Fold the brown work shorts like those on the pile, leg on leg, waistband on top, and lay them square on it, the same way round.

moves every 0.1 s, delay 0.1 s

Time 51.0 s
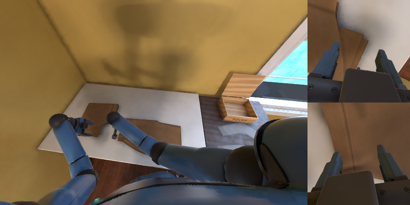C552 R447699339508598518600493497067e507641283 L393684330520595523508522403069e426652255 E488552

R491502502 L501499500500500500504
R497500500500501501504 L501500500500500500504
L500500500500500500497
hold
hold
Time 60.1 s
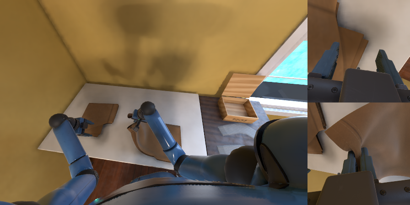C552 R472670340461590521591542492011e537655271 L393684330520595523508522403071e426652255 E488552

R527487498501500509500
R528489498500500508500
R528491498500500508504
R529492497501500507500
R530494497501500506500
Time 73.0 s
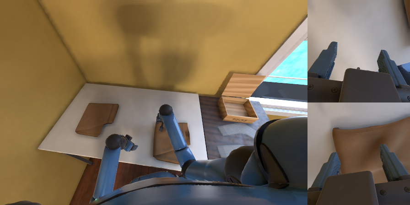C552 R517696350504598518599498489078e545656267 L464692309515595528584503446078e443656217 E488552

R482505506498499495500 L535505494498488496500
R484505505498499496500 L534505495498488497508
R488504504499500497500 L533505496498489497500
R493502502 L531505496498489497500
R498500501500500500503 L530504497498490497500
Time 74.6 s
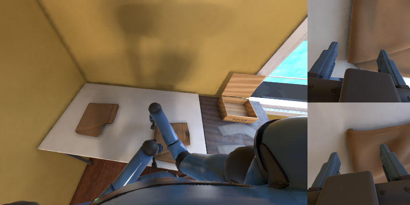C552 R508699353512598515599490489076e538654275 L503698305513595528599490490076e444657229 E488552

hold
R500501500 L500501500
R500503500 L500503501
R500506499 L500506501
R500508499 L501508501
R500510498499500500500 L501510501501500500500
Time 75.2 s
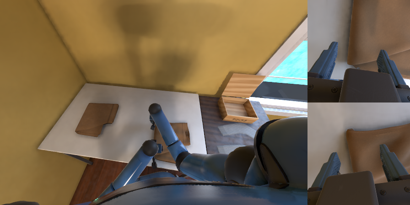C552 R508701353512598515599490489076e538654275 L503700305513595528599490490076e444657229 E488552

R500512498 L501511502
R500512498 L501512501
R500512498 L501512502
R499513498 L501512502
R499512498 L501512502501500500500
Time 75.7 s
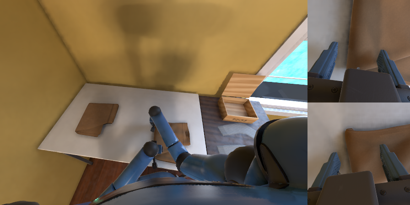C552 R508707352512598514599489489076e539654274 L503707306513595529599490490076e443657229 E488552

R500510499499500500500 L500511501
R500509499 L500509501
R500507499 L500506501
R500504499 L501503501
L501502500
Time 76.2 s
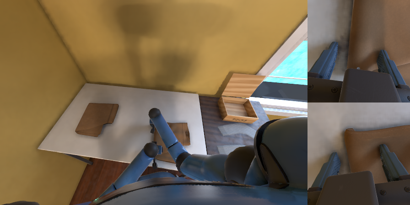C552 R508712352512598513599489489076e539654274 L504712307513595529599490490076e444657229 E488552

hold
hold
R502501500500500502495 L501501500500500501496
R503501499500500503500 L502501500501500502500
R503501499500500502494 L503501500501500502494
R503501500500500500494 L503501500500500501500
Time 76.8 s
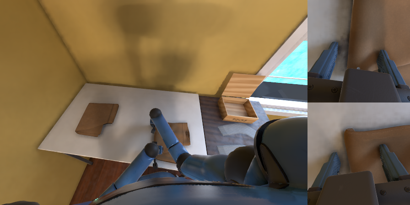C552 R509712352510599513599491489072e540655273 L504712307512595530599491489075e444657230 E488552

R503501500500500500494 L502501500499500500494
R502501500500500500494 L502501500
R503501500500500500494 L502502500500500500494
R503501500500500499494 L503501500
R503502500500500499494 L502501500500500499494
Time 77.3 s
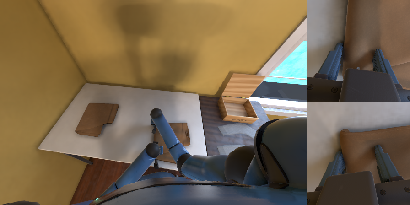C552 R510712351511599513599491490058e540655273 L506712307512595530599490489058e445657231 E488552

R502502500500500500494 L502502500
R503501500499500500494 L502502500500500499494
R503501500499500499494 L503501500
R503502500 L502502500499500500495
R503502500500500499494 L503502500499500499500
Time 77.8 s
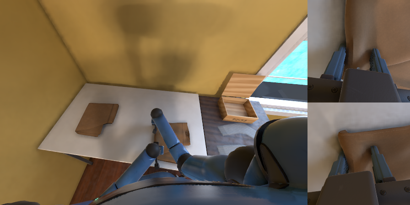C552 R512712351513598512599488490044e540655273 L507712307515594530599488489046e444657231 E488552

R503501500500501498500 L502502500500500499495
R503501500500500498494 L502501500500500498500
R503502500500500498500 L502502500500500498494
R503502501500500498494 L503502500500500498500
R503502501500500497500 L503502499499500498494
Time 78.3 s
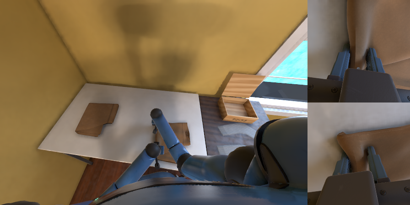C552 R513712351516598512598485490033e540655273 L509712307518594529598485489034e444657231 E488552

R503502500500500497494 L502502500499499497500
R504502500499500497500 L502502500499500497494
R504502501499500497494 L503502500500500498500
R503501501 L503502500500500499494
R503502500
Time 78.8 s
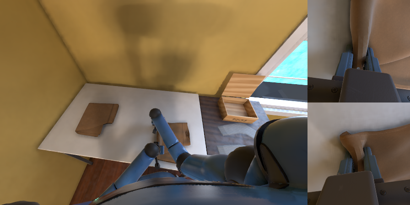C552 R515712351522597511597479490022e539654274 L510712307522593529597480490024e444657230 E488552

R503502500 L502502499
R502502500500500500496
L501502500499500500496
R501502500500500500504 L500502500499500500504
hold
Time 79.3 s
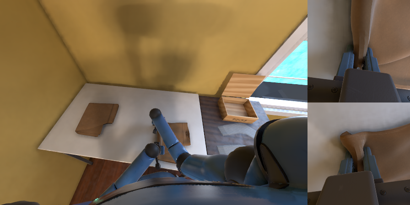C552 R515712351522597511597479490020e539655274 L511711306523593529597479490021e444657230 E488552

R501502500500500500504 L500502500500500500504
hold
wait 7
R500499501 L499500500
R499496502500500501500 L498497501
R497492502 L496493502500500501504
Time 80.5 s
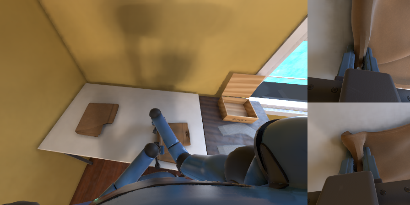C552 R515711351522597511597479490018e539655274 L510711306523593529597479490019e444657230 E488552

R495489502501500502504 L495489502500500500500
R493486503 L494486502500500500504
R492484504500500502500 L493484503
R492482505500500502500 L492483504500499500504
R492481505500500502500 L493482505
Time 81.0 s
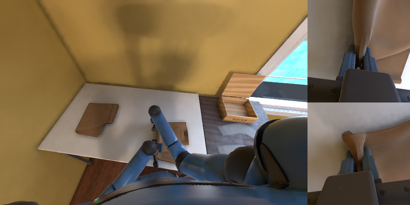C552 R512704352519598512598483490017e538654275 L507704308523593529597479490016e443657229 E488552

R491480506500500502500 L493481506
R492480507500499503500 L492480507500500499504
R492480508 L492480507
R492480509500500502500 L493480508
R492480509500500503500 L493480509501499500500
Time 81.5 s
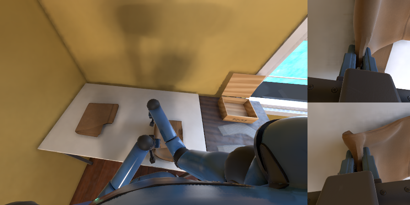C552 R507694356514598512599487491017e536653279 L503693311524593529597478491016e444657230 E488552

R492481510501500503500 L493481510
R493482510501500502500 L494482510
R493482511500499502500 L495483511500500499500
R494483511500499503500 L495484511
R495485511500500503500 L495485510
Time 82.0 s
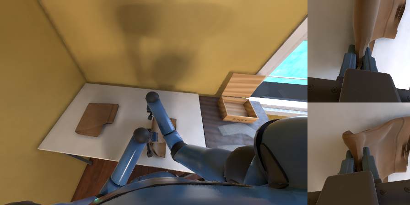C552 R503683362509599513599492492017e533650286 L500683317525592530597477491016e447657234 E488552

R496486510501500502500 L496486510500499500500
R496487509501500502500 L496488510
R496489509 L497489509
R497491508500500501504 L497491507
R498493506 L498493506501500499500
